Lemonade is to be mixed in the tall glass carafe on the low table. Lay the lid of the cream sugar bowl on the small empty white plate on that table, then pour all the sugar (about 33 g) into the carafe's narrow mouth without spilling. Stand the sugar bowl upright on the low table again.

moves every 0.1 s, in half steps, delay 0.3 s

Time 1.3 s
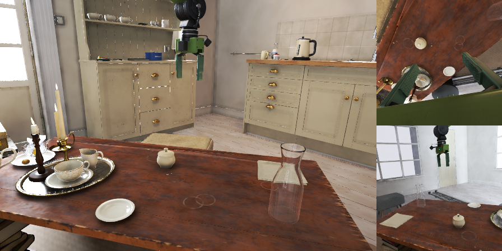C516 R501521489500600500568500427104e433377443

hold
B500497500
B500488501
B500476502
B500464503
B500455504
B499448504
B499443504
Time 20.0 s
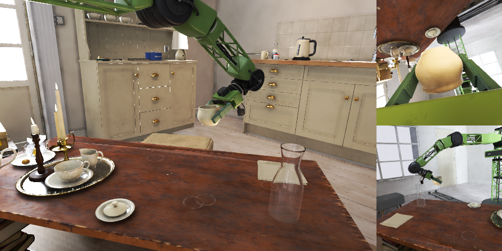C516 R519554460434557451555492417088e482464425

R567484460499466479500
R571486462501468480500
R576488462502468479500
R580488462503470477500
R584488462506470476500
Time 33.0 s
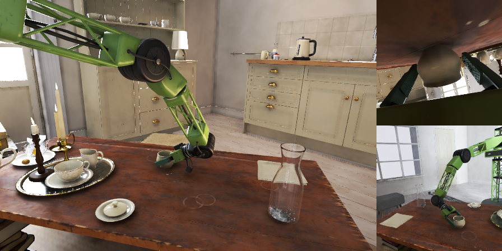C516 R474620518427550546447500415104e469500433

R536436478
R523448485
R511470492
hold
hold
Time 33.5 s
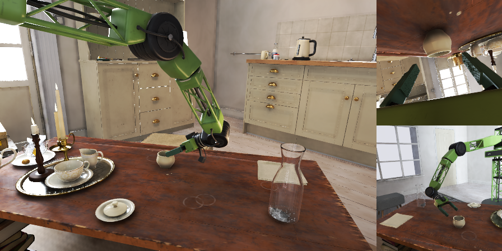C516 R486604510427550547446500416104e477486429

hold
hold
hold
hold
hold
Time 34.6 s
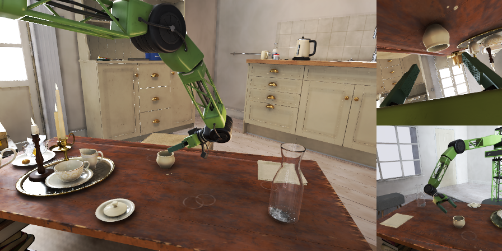C516 R488600509427550546447500415104e478482429

done
